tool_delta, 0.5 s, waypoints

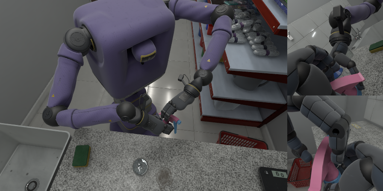R 82 611 300, 42 79 44, 70 3 -72, 27, tips 16 21 105, 26 64 106, 7 64 106. L 99 561 316, -33 90 -30, 64 44 63, 46, tips 17 -9 106, 26 -71 107, 7 -71 107. Camera 774, -1 80 59, 100 1 0

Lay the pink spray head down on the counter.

R500500500500500500485t502511497i500492498m500496499 L504546410488499500499t500500500i500499500m500499500
